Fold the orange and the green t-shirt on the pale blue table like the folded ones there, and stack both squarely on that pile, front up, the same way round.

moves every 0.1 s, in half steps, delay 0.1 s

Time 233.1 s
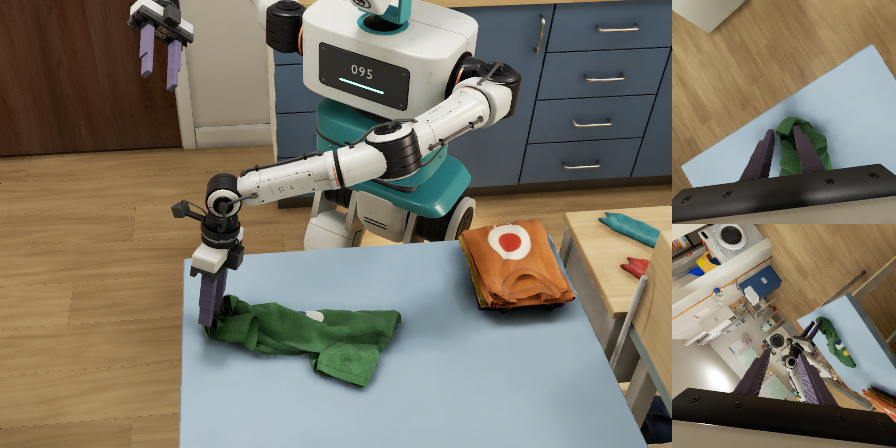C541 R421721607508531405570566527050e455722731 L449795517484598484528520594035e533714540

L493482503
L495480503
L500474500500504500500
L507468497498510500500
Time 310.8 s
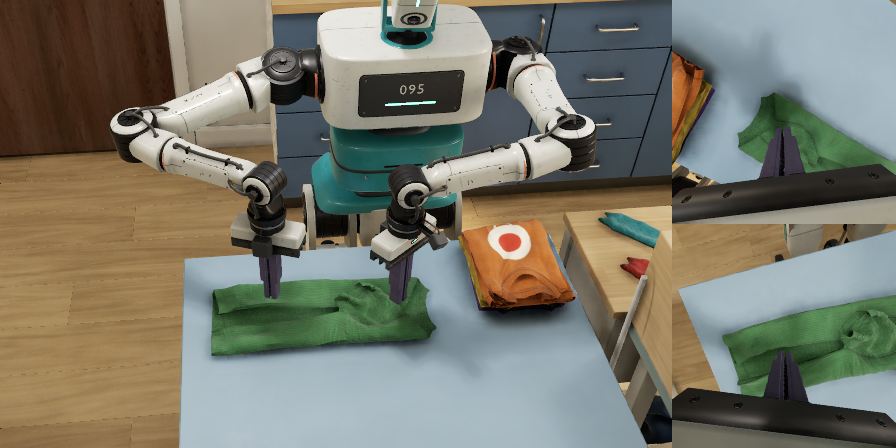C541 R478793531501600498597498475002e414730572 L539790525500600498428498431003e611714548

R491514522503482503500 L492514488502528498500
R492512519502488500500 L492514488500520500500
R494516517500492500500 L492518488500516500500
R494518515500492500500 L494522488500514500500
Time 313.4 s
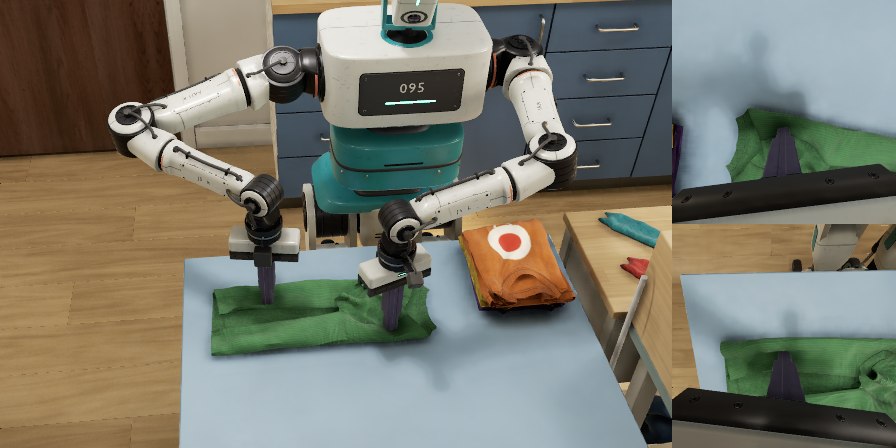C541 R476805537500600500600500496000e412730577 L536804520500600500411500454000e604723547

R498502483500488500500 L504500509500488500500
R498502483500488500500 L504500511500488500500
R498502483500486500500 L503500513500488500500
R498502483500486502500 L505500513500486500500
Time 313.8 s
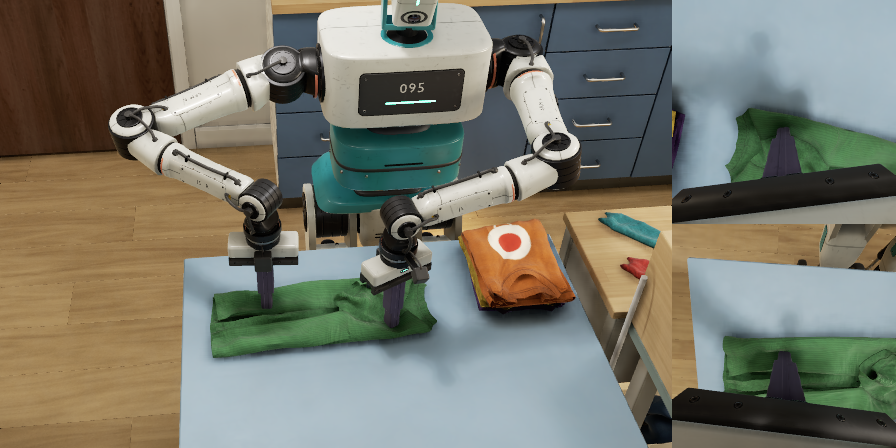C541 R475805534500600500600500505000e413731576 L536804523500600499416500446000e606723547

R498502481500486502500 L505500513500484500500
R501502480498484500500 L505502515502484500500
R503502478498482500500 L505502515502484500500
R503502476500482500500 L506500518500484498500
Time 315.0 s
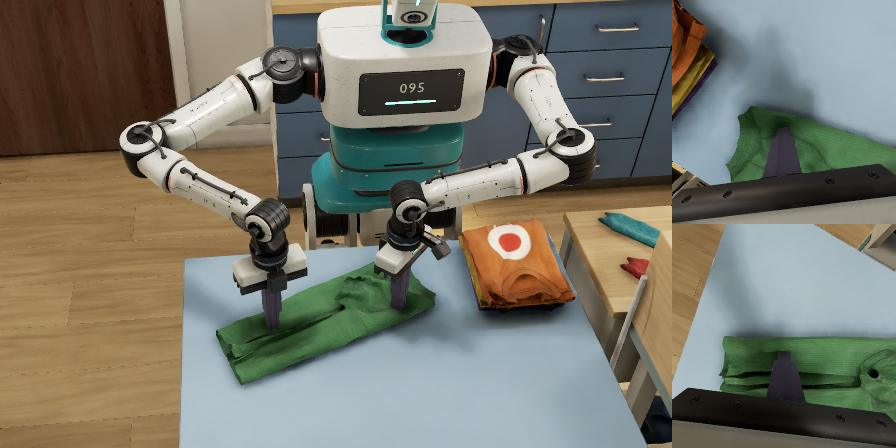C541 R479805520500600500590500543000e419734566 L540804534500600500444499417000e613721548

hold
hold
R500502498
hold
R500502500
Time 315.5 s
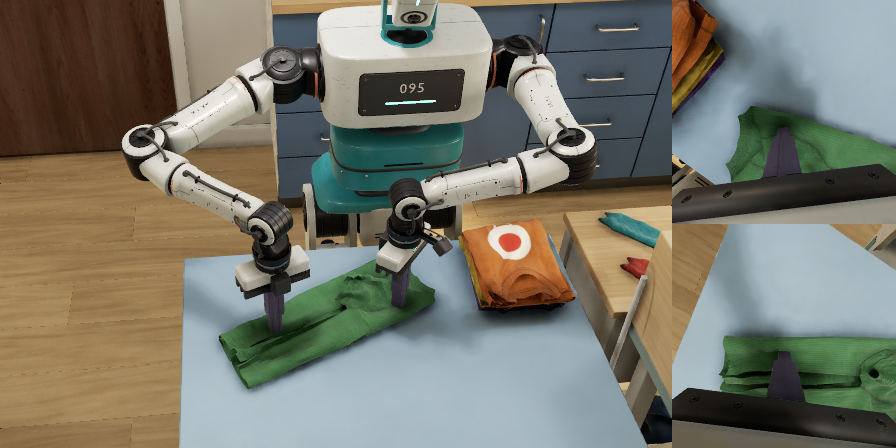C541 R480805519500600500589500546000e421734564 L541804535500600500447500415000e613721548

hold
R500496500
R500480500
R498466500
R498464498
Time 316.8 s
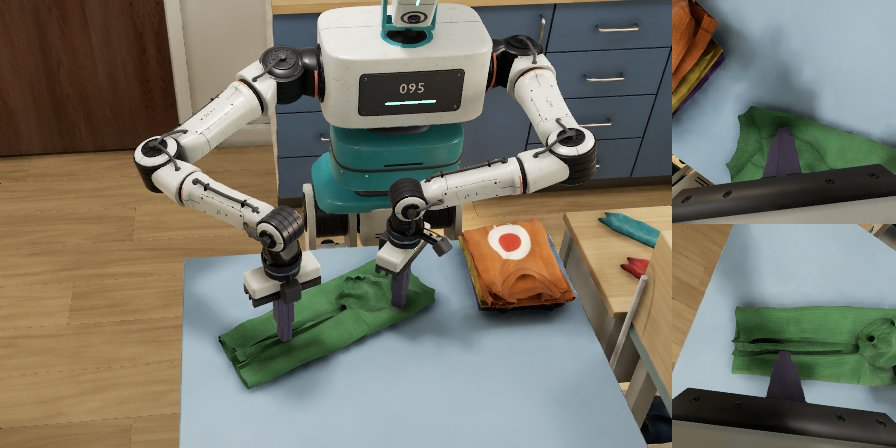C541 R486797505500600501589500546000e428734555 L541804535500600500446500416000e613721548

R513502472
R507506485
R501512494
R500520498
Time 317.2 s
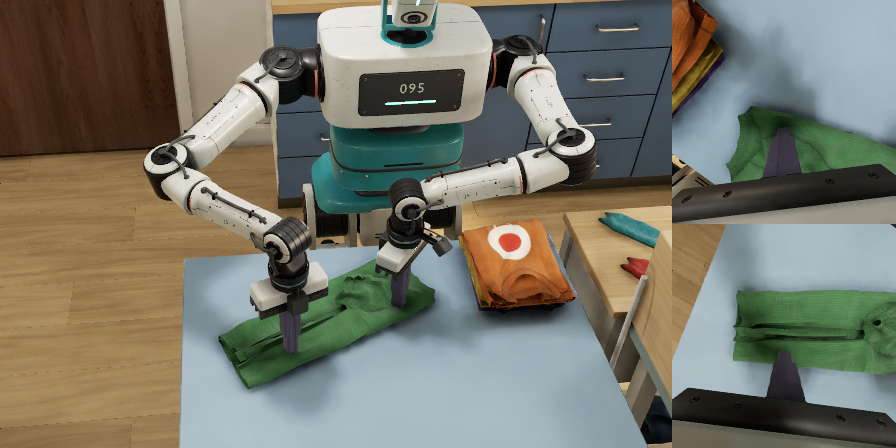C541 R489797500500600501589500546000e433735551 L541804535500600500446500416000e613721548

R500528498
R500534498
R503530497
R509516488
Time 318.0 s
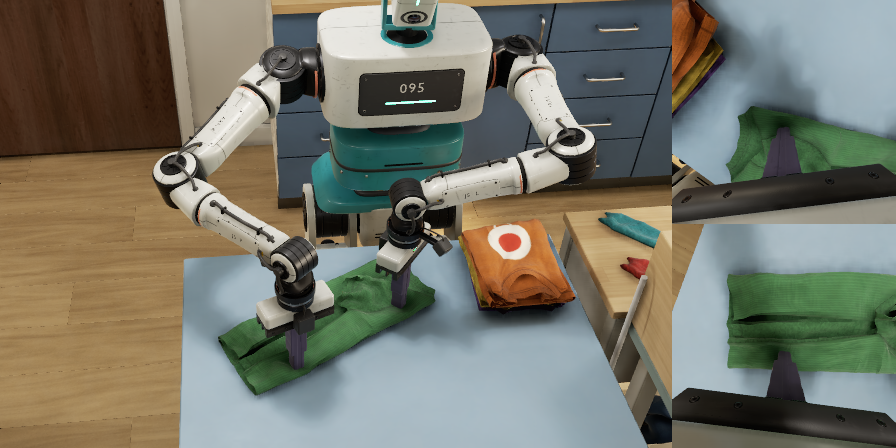C541 R492805496500600500589500546000e437738549 L541804535500600500447500415000e613721548

R537504484498482500500 L507500516500482500500
R540504485500480500500 L508500518500478500500
R542504487500478500500e534496479 L510502519500478500500
R543504489500478500500e533496481 L510502519500480500500
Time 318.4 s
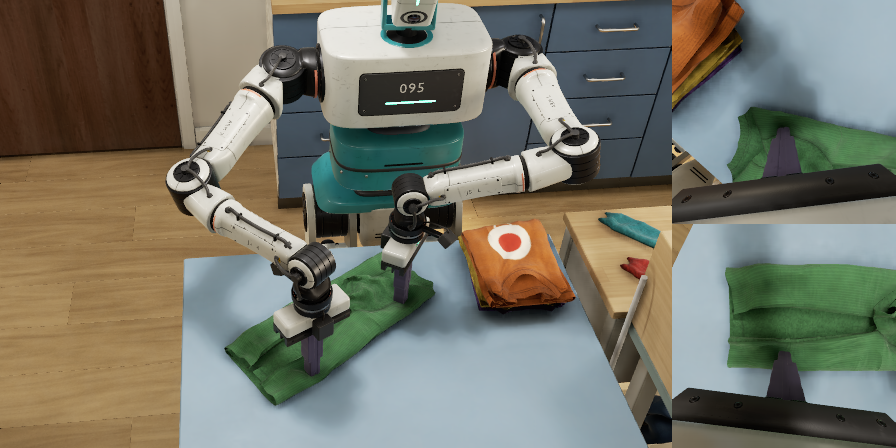C541 R500805492500600500582500558000e444738544 L542804538500600499459500409000e614721548

R545504490500478500500e535498481 L508500520502480500500
R549504491500478500500 L508500520502478500500
R551504493500478500500 L510500519500478500500
R551504493500478500500 L511502517500480500500
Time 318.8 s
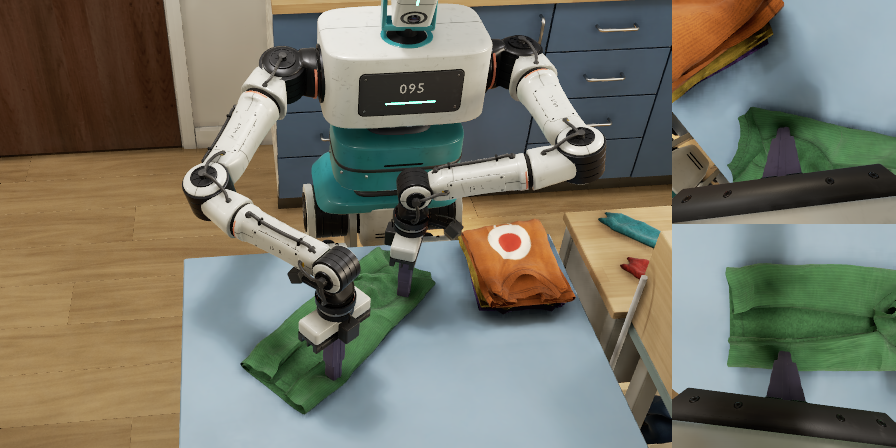C541 R510805490500600500571500570000e452738540 L544804543500600500474500403000e617721549

R544504496500480498500 L509502514500482500500
R525504498
L502500502
hold
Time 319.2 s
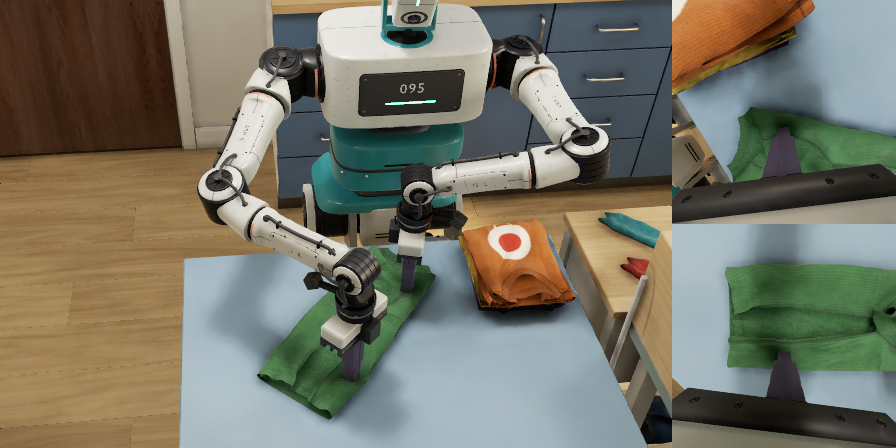C541 R517805490500600500563500578000e459738538 L545804545500600499484499401000e619721549

hold
R523504499500490500500 L505502507502490500500
R546504498500482500500 L509502512502482500500
R556504498500480500500 L511500515500480500500
R553504500500480500500 L511500515500480500500
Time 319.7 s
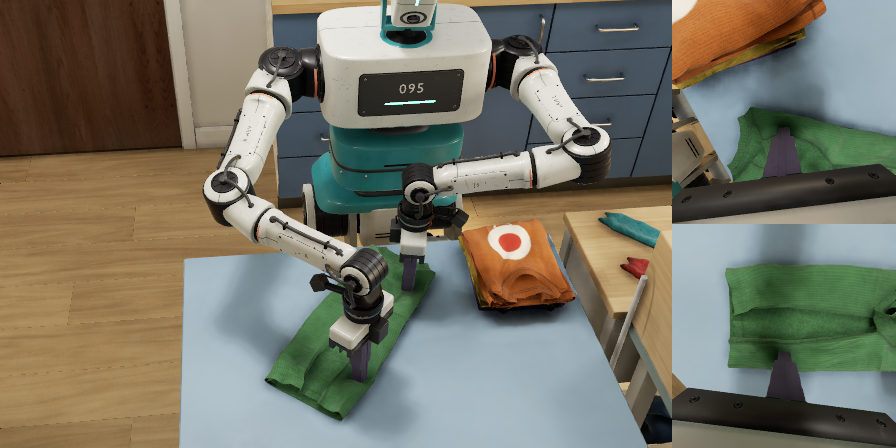C541 R522805489500600500558500582000e463738537 L546804547500600500491500400000e620721549

R551504501500478500500 L511500515500480498500
R553504502500478500500 L511502513500480498500
R555504502500480500500 L512502511500480500500
R554504504500482500500 L512502511500482500500
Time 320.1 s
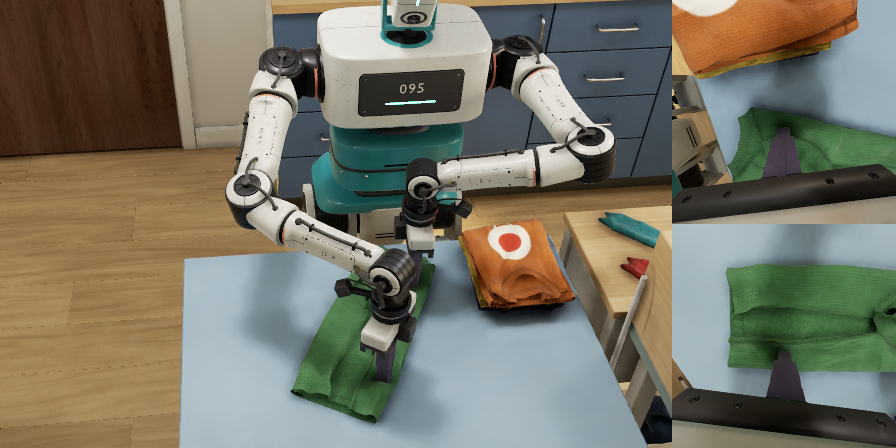C541 R533805489500600500544500590000e473737535 L549804550500600500506500400000e622721550

R552504504500482500500 L512500511500482500500
R550504505500482500500 L512500511502482500500
R550504505500482500500e543492500 L512500509502484500500
R550504505500482500500e545490500 L512502509500484500500
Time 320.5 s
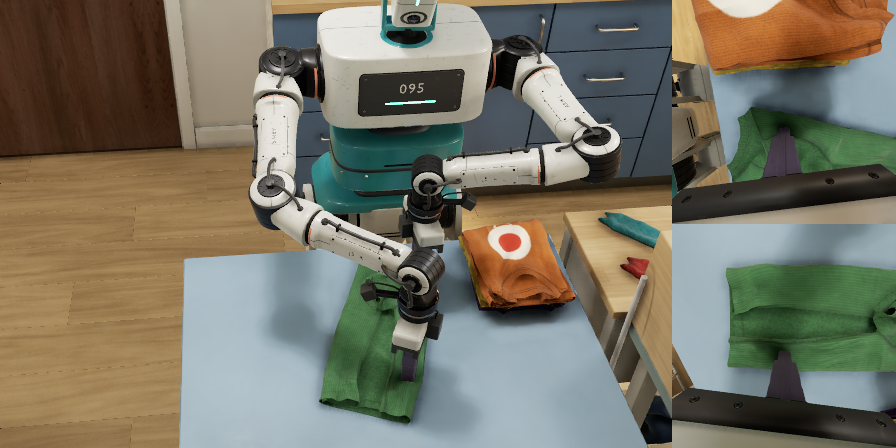C541 R544805490500600500532500595000e483737534 L551804552500600500521500402000e625722551

R548504507500484498500 L510502509500484500500
R546504506500484498500 L511500507500486500500
R543504508500486500500 L511500505500486500500
R543504508500486500500 L511502505500486500500
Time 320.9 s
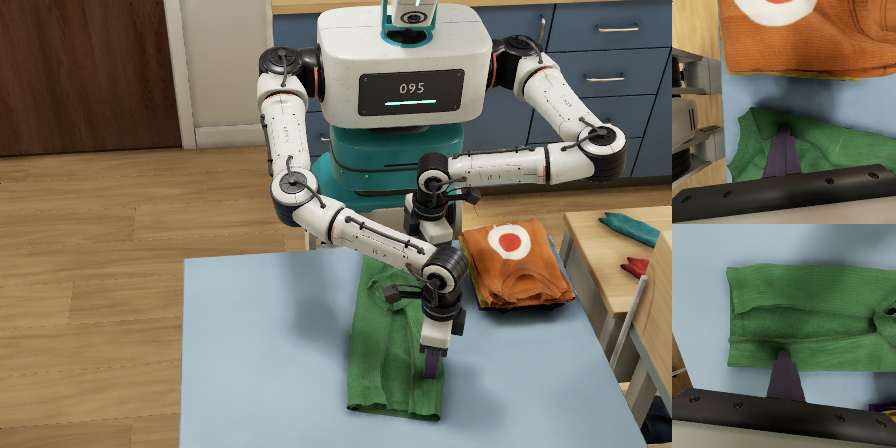C541 R554805491500600500520500598000e492735534 L554804554500600500532500405000e628722552

R541504507500486500500 L511502505500488500500
R537504507500488500500 L509500504500488498500
R533504508500490500500 L510500502502490498500
R529504507500490498500 L508500502502492500500
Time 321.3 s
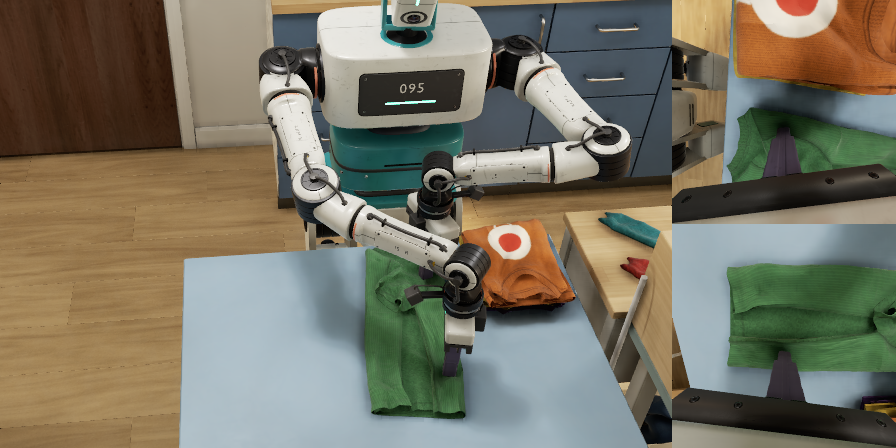C541 R563805493500600500510500599000e501734536 L556804555500600499542499409000e630722552

R519504504
L502502500500498500500
hold
hold
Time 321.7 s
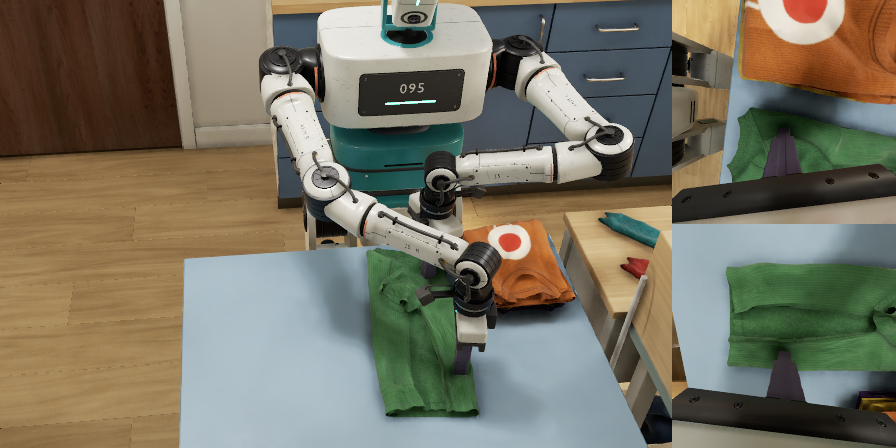C541 R567805494500600500506500600000e505734537 L557804556500600500545500411000e631722553

R502504509500498500500 L499500506
R503504515 L495500513500498500500
R502504517502498500500 L494500515
R502504517502498500500 L494500515500498500500
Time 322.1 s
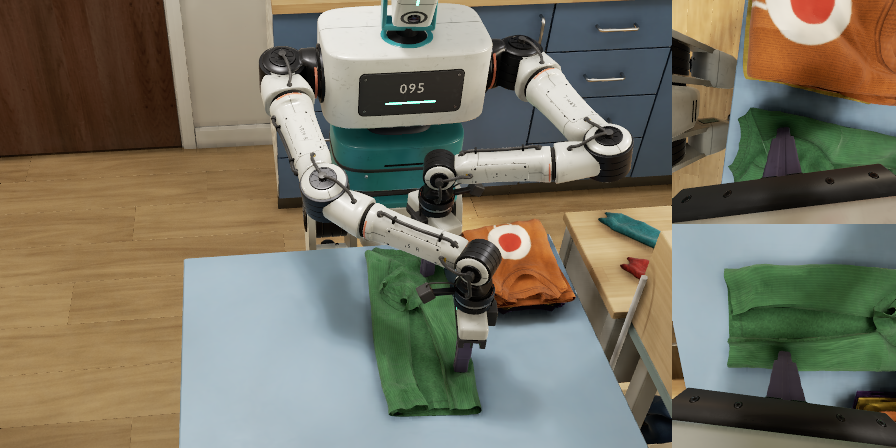C541 R567805495500600499505501600000e504735537 L557804557500600500546500411000e631723553

R502504519502498500500 L494502515500498500500
R500504518502498500500 L494502515500498500500
hold
L500500502
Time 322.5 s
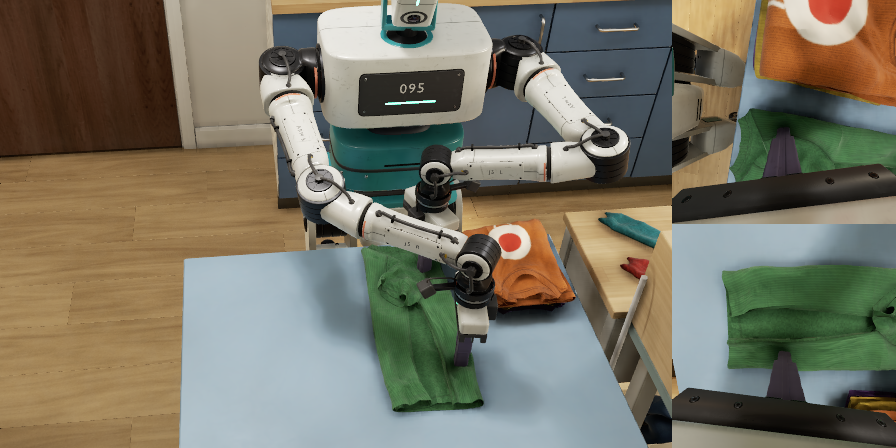C541 R568805499500600500503500600000e502735537 L555804561500600500547500412000e629723552

R500504502
hold
R500500502 L500498500
R498486502 L500484498
R498470502 L500468498
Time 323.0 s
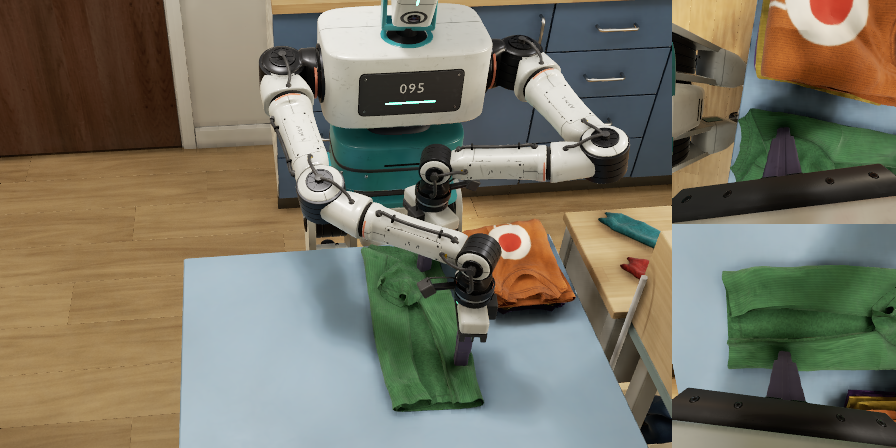C541 R568804499500600500503500600000e502735537 L555803561500600500547500412000e629723552

R498462500 L500458498
R495464497500500500510 L503460497500500500510
R482476490500498498507 L510472482500504500507
R467488482500496498509e465490492 L518482467500508502508
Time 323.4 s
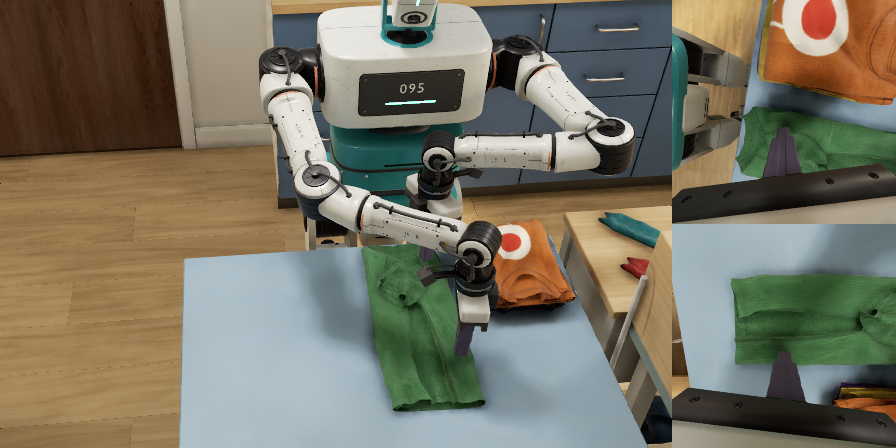C541 R566797498500600500503500600000e501732536 L556795560500600500547500412000e630719552

R460496478501496496500 L520486457499508504500
R460498478501494496503 L522488458499508504500e527488515
R460498478501494496500 L522488460500510502500
R460496478499496496513 L522488460500510502507
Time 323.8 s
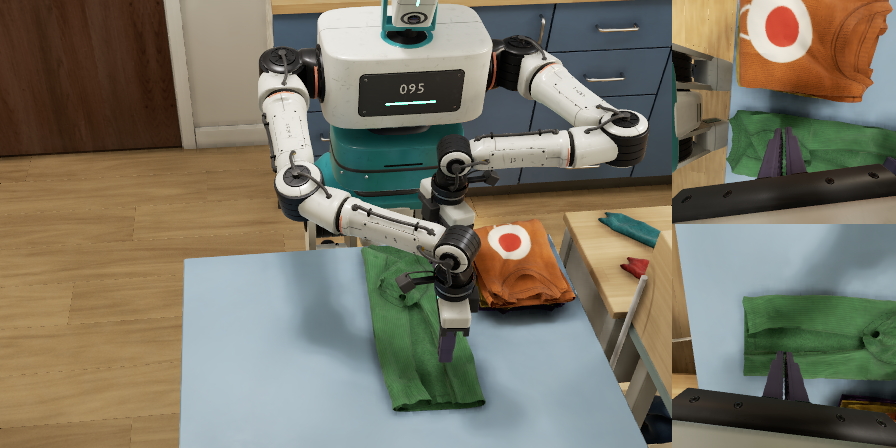C541 R558796494503600500499500600007e493731534 L561792551497600499541500409006e636716555

R460496478499496496500 L522486458500508502500
R459496480500496498504 L522486458500508502504
R457498480500496498500 L522488460499510504500
R460498478501496496504 L520488459497510503503
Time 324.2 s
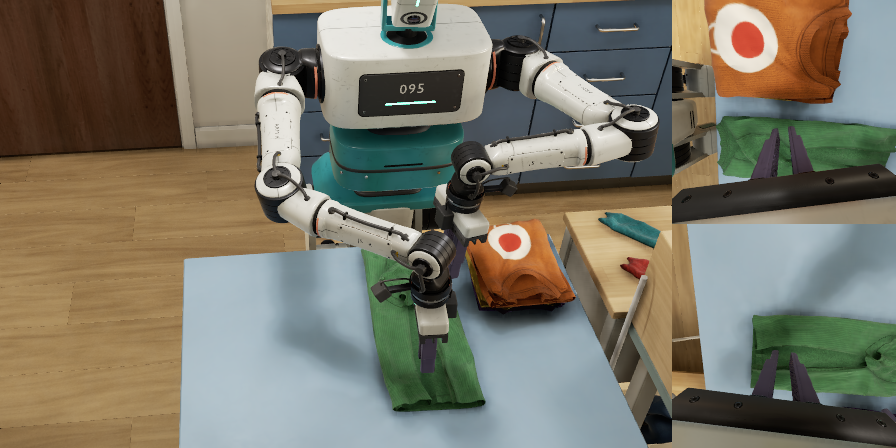C541 R549795489506600500496500600021e485732533 L566789542495600500534501406017e641715558

R460496478501496496500 L520488459498508502500
R462496479501496496500 L520488457500508502500
R475500484500496498500 L511498451500508502500
R492506490500498500503 L503510443500506502504e486502491
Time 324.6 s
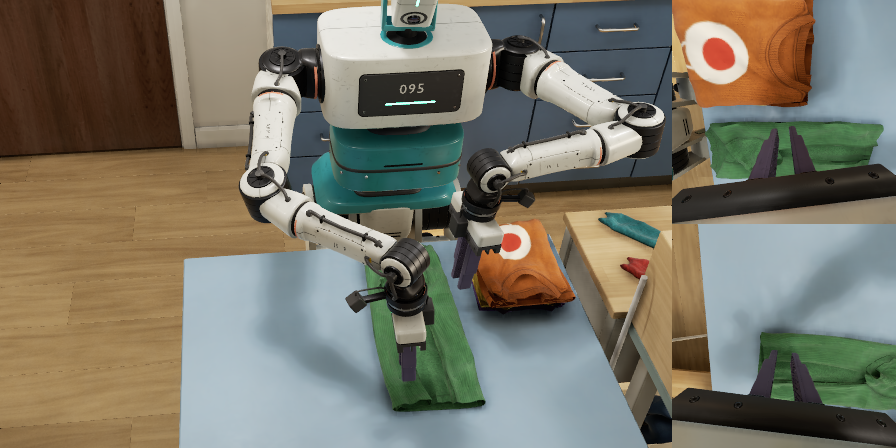C541 R540794484509600501493500600025e478732533 L570786532493600499528501404020e644715560

R497506493 L499516440498504502500
R497506493498498498500 L499516440498506502503
R497506493 L499514442498506502500
R496506491500500500503 L497512440498504502500
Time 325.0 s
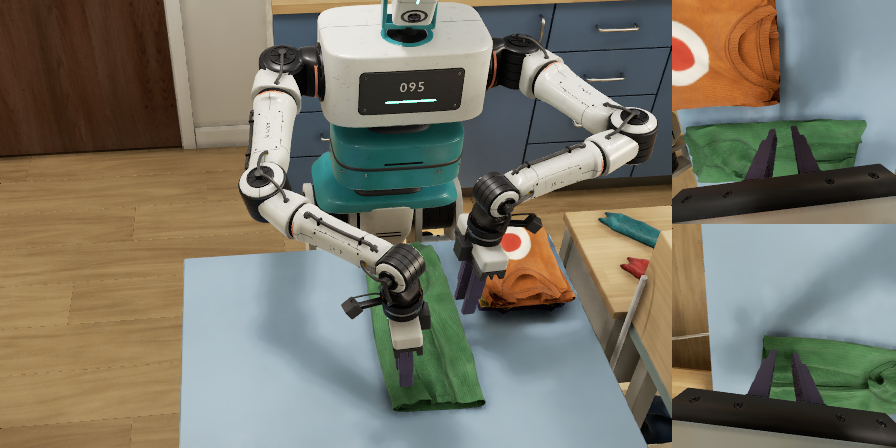C541 R540795483510600501491500600028e478732533 L570790519492600499523501403027e641717558

R498506491500500500500 L499514440498504502500
R498506491 L499514440500506502504
R497506493500498498500 L499514440498506502500
R497504493500498498504 L499514440498506502500
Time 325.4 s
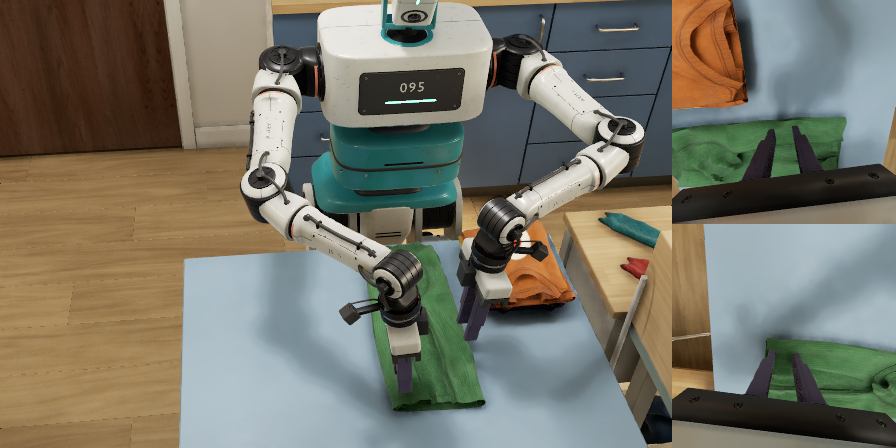C541 R539797481510599501491500600031e479732533 L570792506491600500519501402031e635720555

R498504491 L499514440498506502500
R498506491 L497514440498506502505e458504484
R497506493e502498498 L497514440498504502500
R497504493500498498503 L499512440498504502500
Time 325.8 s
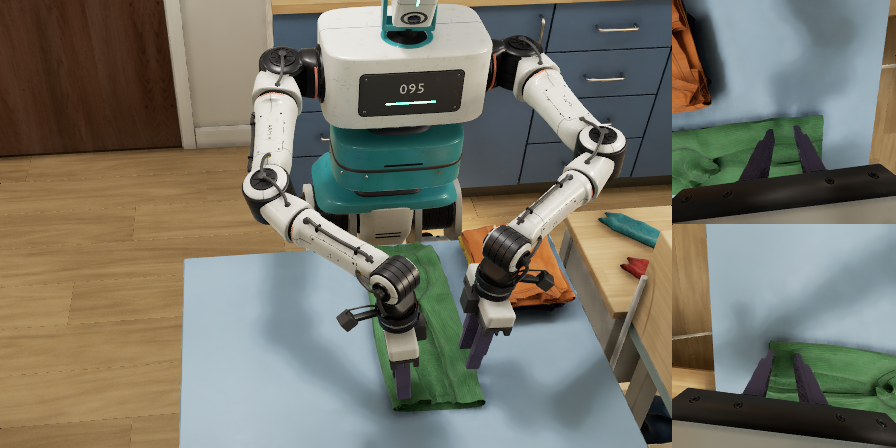C541 R538798479511599501490500600035e479733533 L570796493489599499515501401036e626722551

R498504491 L499512440498506502500
R497508493 L498514444498506502500
L500510465
R498500498498500500500 L501504488498500500503
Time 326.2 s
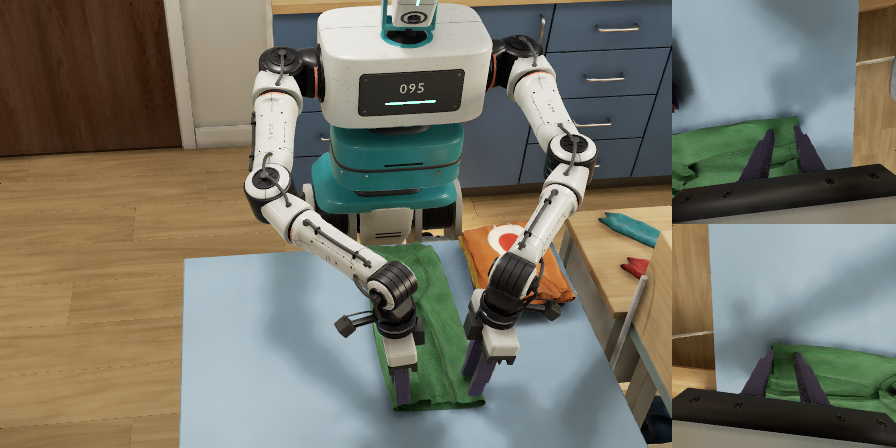C541 R538799478512599502489500599038e480733533 L570799481488599500511501401036e613724548

hold
R500500500
hold
L500500500500500500503
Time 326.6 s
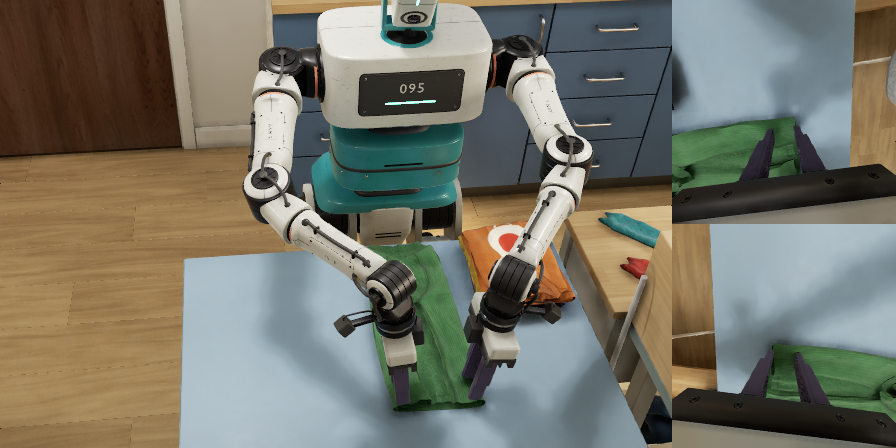C541 R538799478512599501489501599038e480733533 L570799480488599499511500401039e611725548

hold
hold
R502508500 L502508500
R502516500 L504514499
R502520500 L504518499
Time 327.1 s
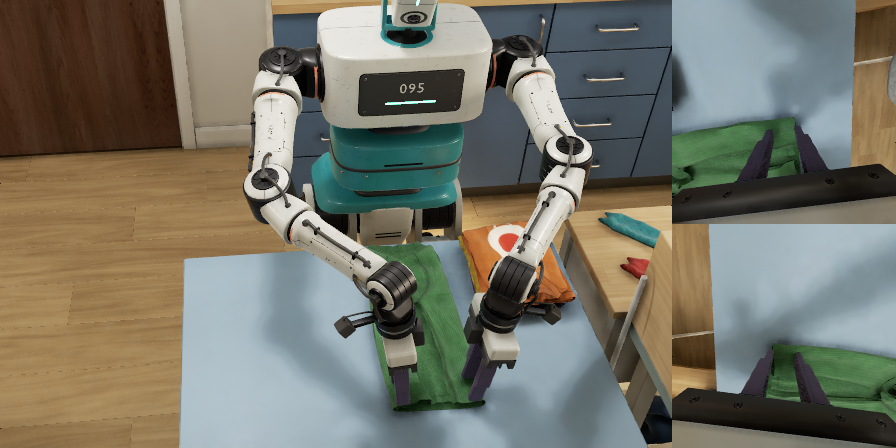C541 R538800478512599501489500599038e480733533 L570800480488599499511500401039e611725548

R500518498 L502520498
R500518500 L504520499500500500497
R502516500 L504516499498500500509
R502510500 L502510498
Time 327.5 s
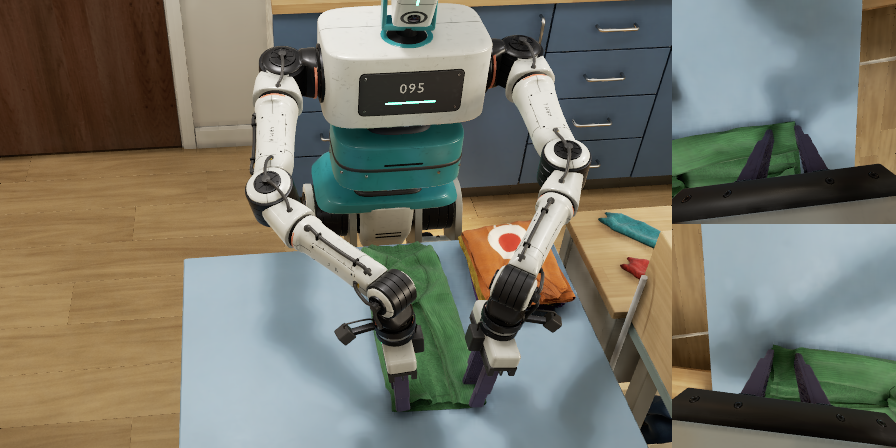C541 R538804478512599501489500599038e481735534 L571804480488599499511500401039e611727548

R500504500500500500496 L502504500500500500505
R500504502
R500504502500500500492 L500502502500500500492
R499504504 L499502506
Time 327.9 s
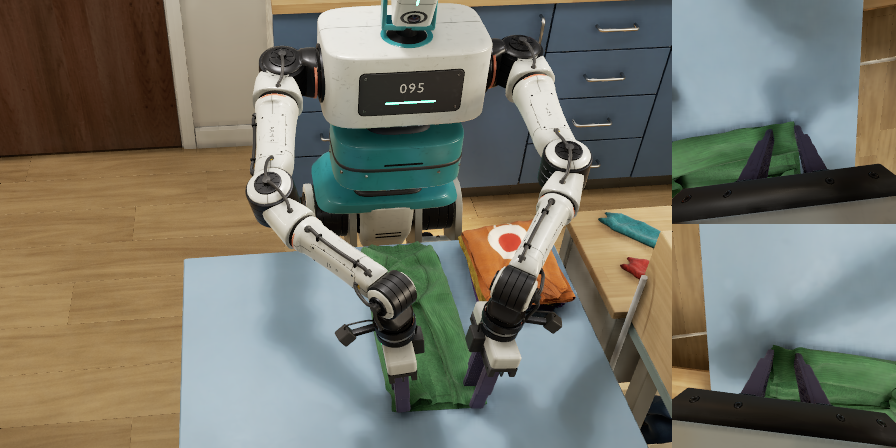C541 R538804478512599501489501599038e481735534 L571804480488599498511500401038e611728548

R499504506500500500490 L499502506500500500490
R499504506502500500496 L501502504500500500496
R499504504502500500494 L501502504500500500494
R499502504 L499502504
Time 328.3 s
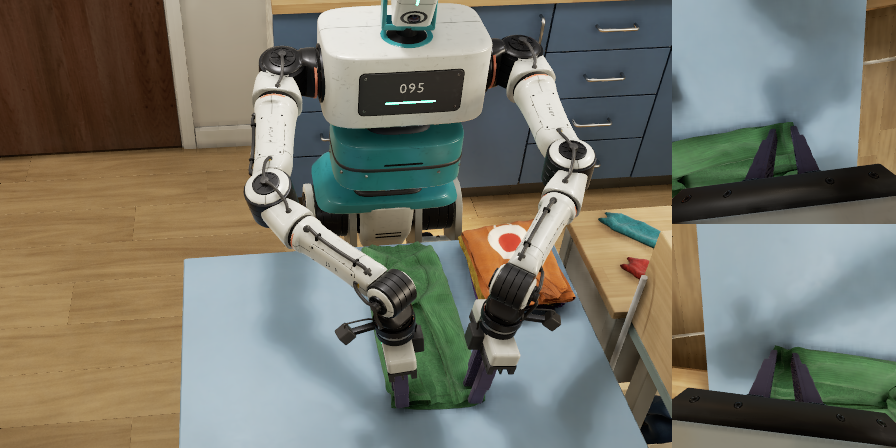C541 R538804479512599501489500599022e480736534 L571804481488599498511499401022e613728548

R499502506500500500496 L499502504500500500496
R499504506 L499502504
R499504504500500500496 L499502504502500500496
R499502506 L499502504
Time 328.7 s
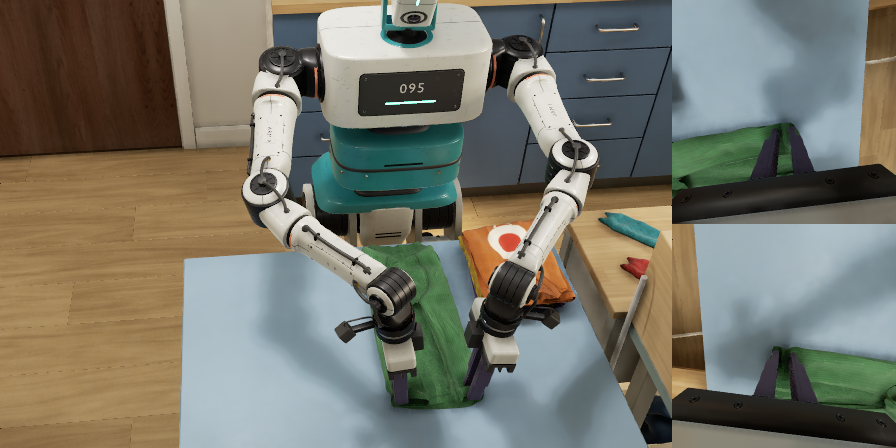C541 R538804480512599501489500599015e479736534 L571804482488599498511499401015e615728549

R499502506500500500493 L499504506500500500493
R498504508500500500493 L500502508500500500493
R498504508 L500504508500500500495
R499504506
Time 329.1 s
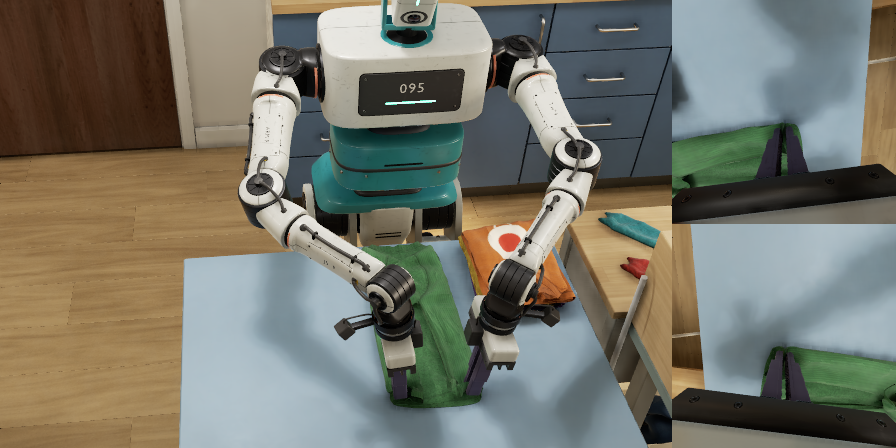C541 R538804481512599500489501599006e477736534 L571804483488599498511500401007e616727549

L500506502
hold
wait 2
R500484502496500499500 L500486502496500499500
R499464504490500498500 L499468506490500500500
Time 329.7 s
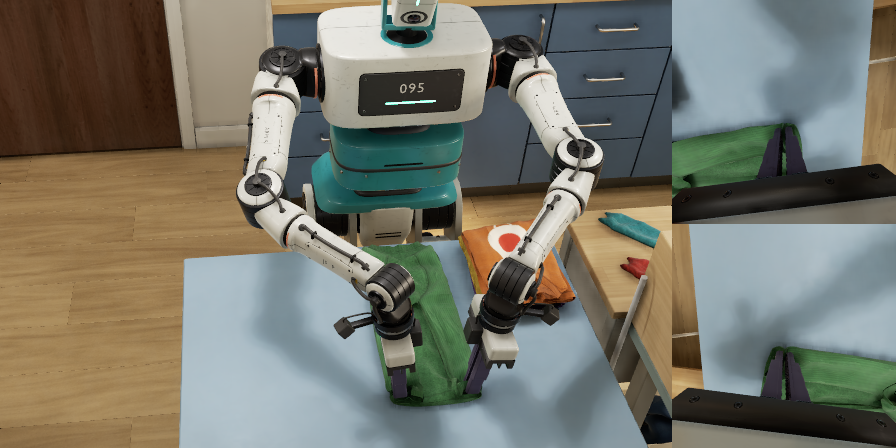C541 R538804481512599500489501599006e477737534 L570804484488599498511499401007e617727549

R499454506488500497495 L500458508487500501500
R500456510488500497500 L500456510487500501500e537468507
R499458512488500497500 L500456510488500499500
R496458516488500497500 L497458514488500499500
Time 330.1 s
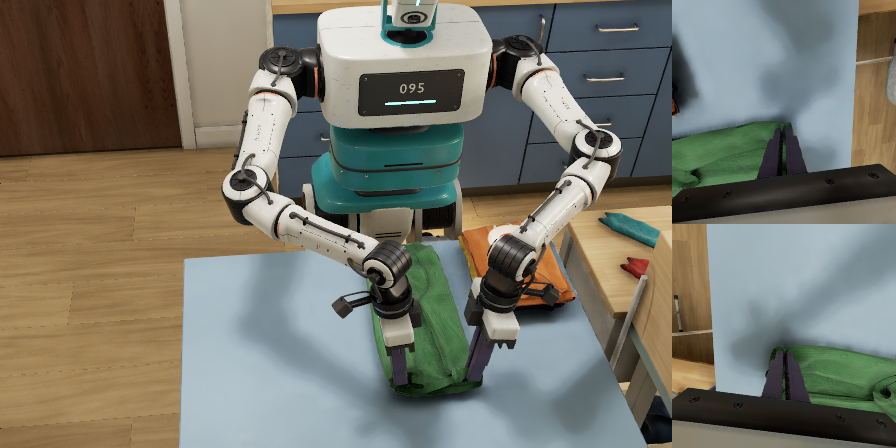C541 R538796483514599492489509599004e469734534 L570796485488599489511491401007e625722551

R496460519488500497500 L498460518487500501500
R497462522488500497500e466486506 L497460522487502501500
R499464524488498497500e468486507 L496462526487502501500
R498464526488498497500e470488507 L496464526488500499500
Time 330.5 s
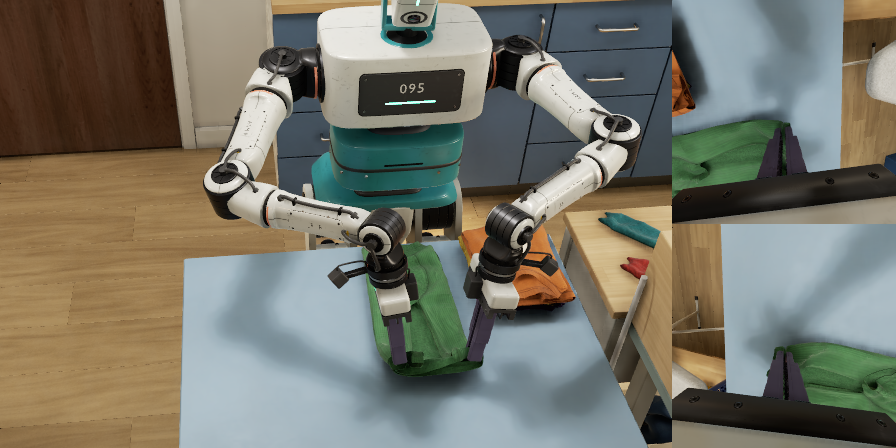C541 R537787487516597483490519598003e462732536 L570787489488597479511481402007e633717554

R496464528488500497500e467486509 L497466530488500499500
R495466532488500497500e469490509 L497466532488500499500
R496470536488500497500 L496470536487500501500
R496472536488500497500 L495472538487502501500
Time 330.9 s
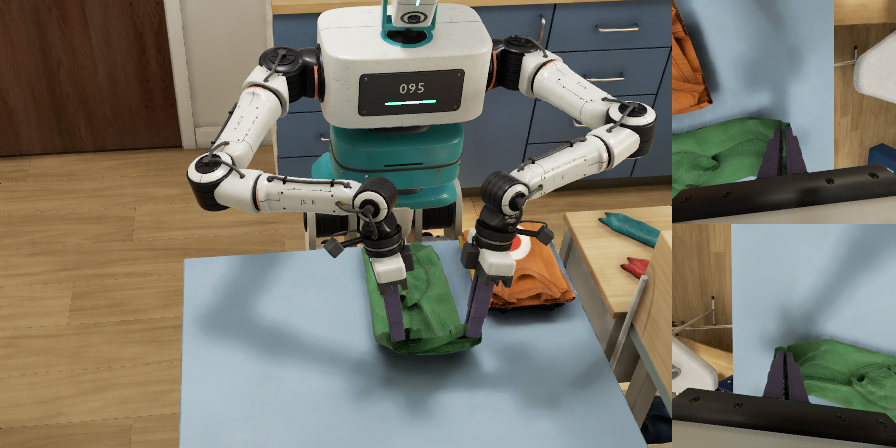C541 R536779494519595473489529595003e455729537 L569779496488595470511471405007e640712557

R495472538488498497500 L497472538490502500500
R495474540488498497500 L497474540490500500500
R496478542488500497500 L494478544488500499500
R496480544488500497500 L494480546488500499500
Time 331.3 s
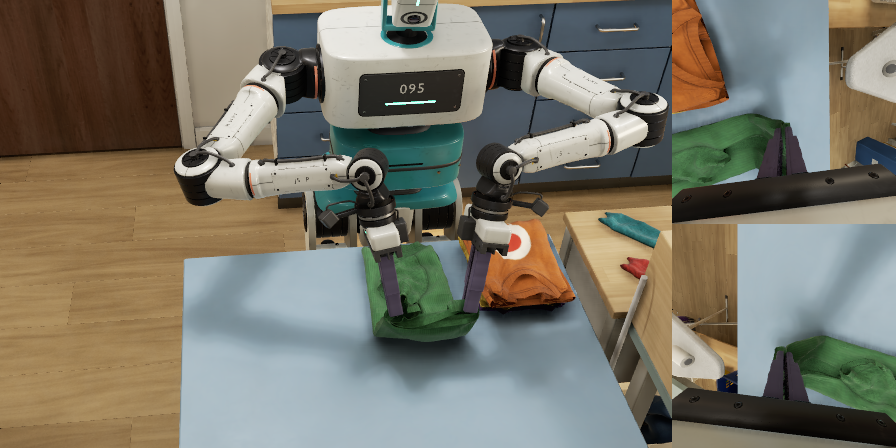C541 R535773502521591464490538592003e449728540 L568773504488591461510462408007e645709561

R496482546488500497500 L496482544488502499500
R494484546488498497500 L496486546488502499500e514488511
R493488548488498499500 L495488548487500501500e508486510
R494490546488500499500 L496490546488500499500
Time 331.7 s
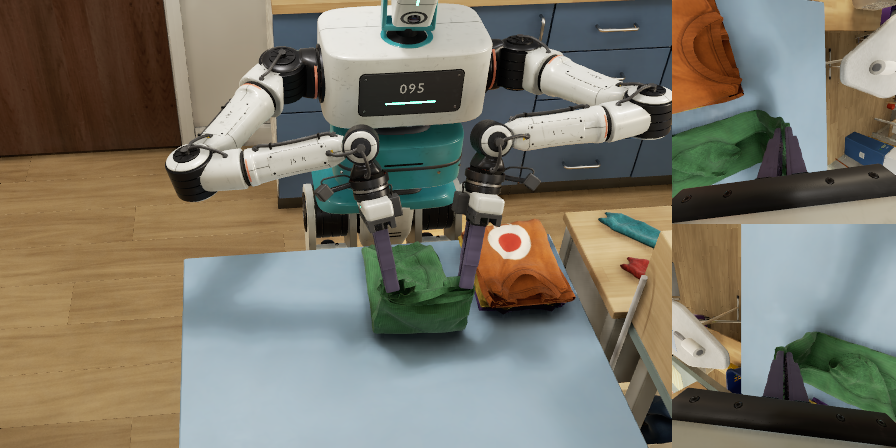C541 R534769512523587456490547588003e445727541 L567769515487587452509453412006e648707564

R498494528 L498494528
L498498508
hold
hold
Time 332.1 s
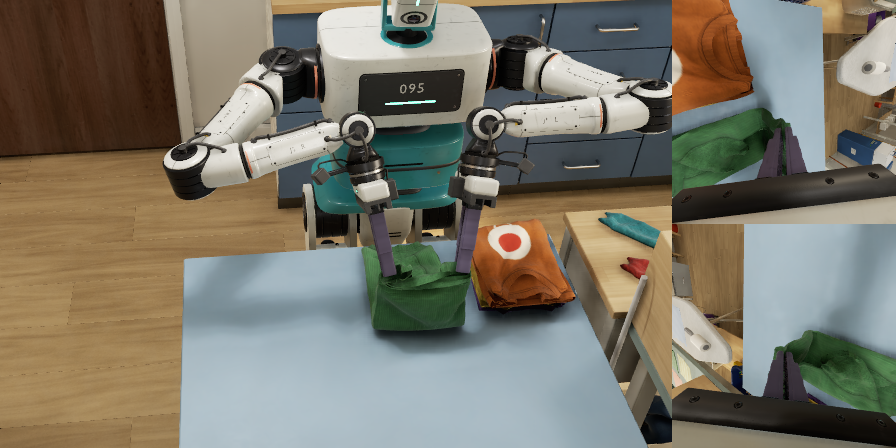C541 R533767518524584451491552585003e445727542 L566767521488584447509448415006e649705565

hold
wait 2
R500500498 L500500498
R501500496 L501500496 B498500500
R501500496 L501500494 B497500500
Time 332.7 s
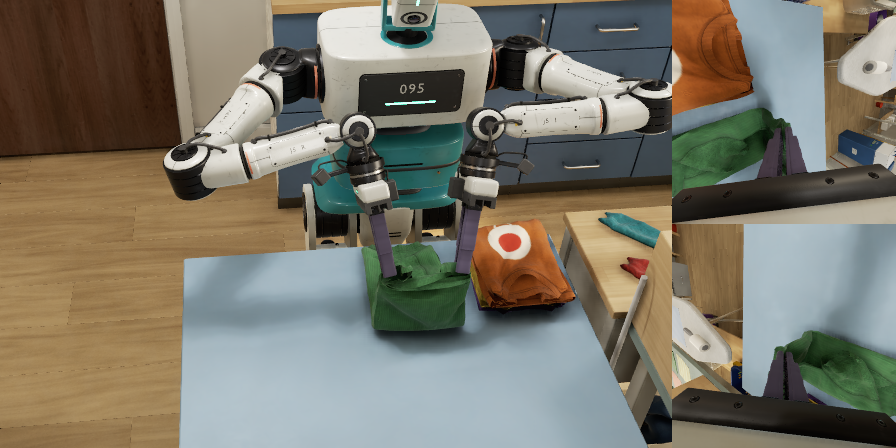C541 R533767518524584452490552585003e445727542 L566767521488584448509448415006e649705565

R501500494498500500500 L499500494 B496500500
R500500490 L500500492 B496500500
R500500490 L500500490 B495500500
R501500488 L503500488 B494500500
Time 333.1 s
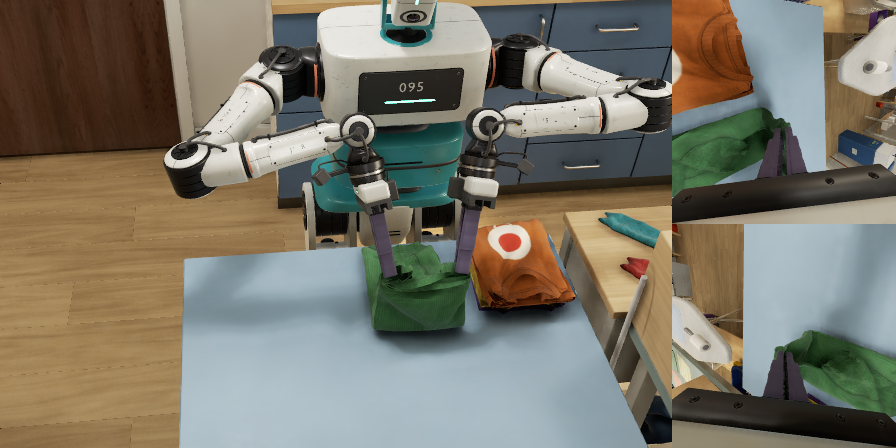C541 R533767518524584451491552585003e444727543 L566767521488584448509448415006e649706566

R501500486 L503500486 B493500500
R502500484 L502500484 B492500500
R502500482 L502500482 B491500500
R502500482 L502500482 B490500500
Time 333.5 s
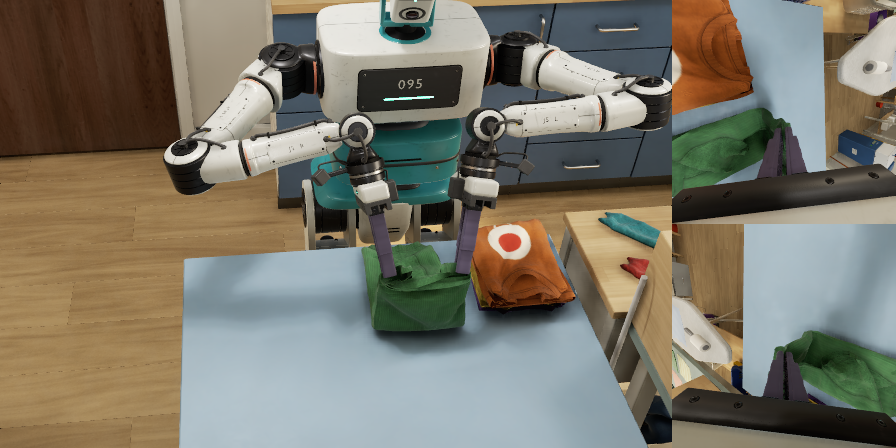C541 R533767518524584451491552585003e444727546 L566767521488584448509449415006e648706569

R503498480 L503500480498500502500 B490500500
R503498478 L501500478 B489500500
R503500476 L503500476 B488500500
R504500474 L503498476 B487500500
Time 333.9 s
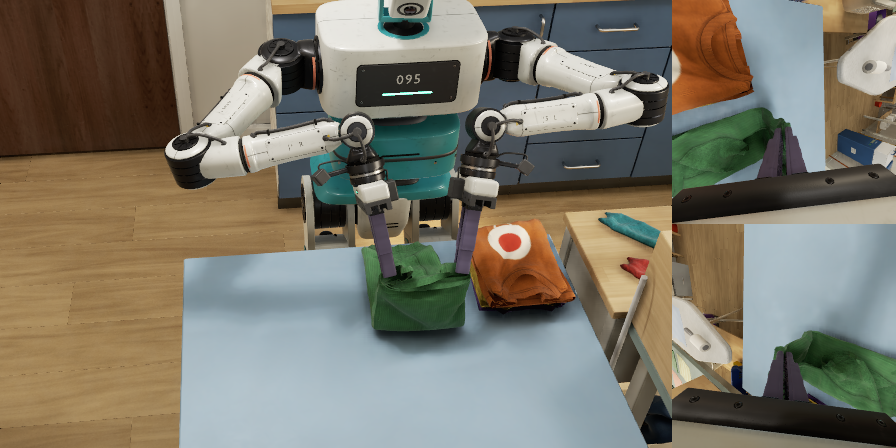C541 R533767518524584451490552585003e444727551 L566767521487584447510448415006e648707573

R504500474 L504498474 B487500500
R502500474 L502500474 B486500500
R502500472 L502500472 B486500500
R504498472 L505498470 B485500500
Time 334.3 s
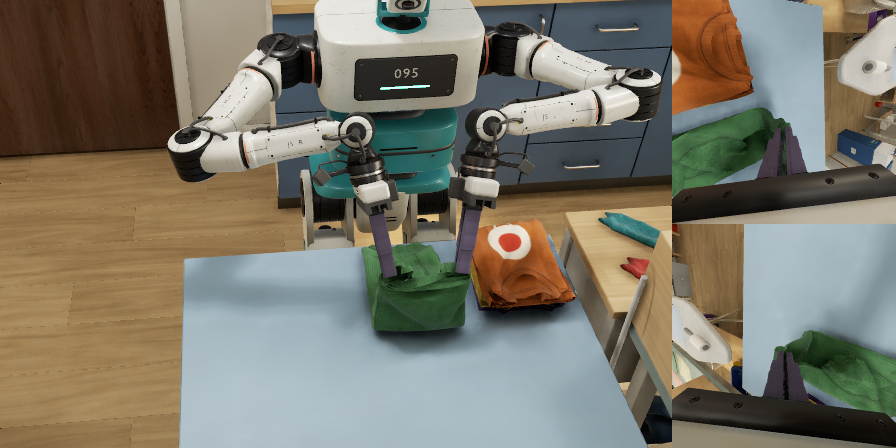C541 R533768518524584451491552585003e444728556 L566767521487584447509448415006e646708579

R505498470e505494497 L505498470 B485500500
R503498468e505492497 L503500470 B485500500
R503500468 L503500468 B484500500
R503502468 L503502468 B483500500
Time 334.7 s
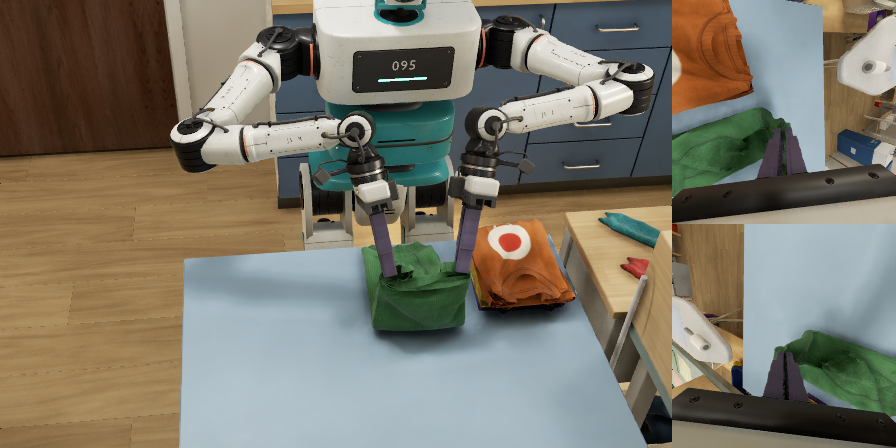C541 R533767518524584451491552585003e445727562 L566767521487584447510448415006e644708584

R503500468 L503498468 B483500500
R503498468 L503498468e489498493 B484500500
R505500468 L506500466e493494496 B484500500
R504500466 L506500466 B483500500
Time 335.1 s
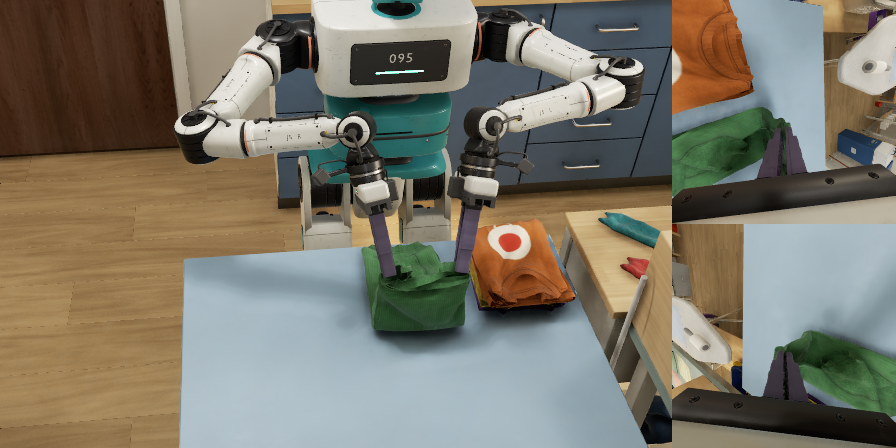C541 R533767518524584451491552585003e446727568 L566767521487584447510448415006e642708590

R504498466 L503500468 B483500500
R503498468 L503500468 B483500500
R503500468 L504500466 B483500500
R504500466 L504500466 B483500500
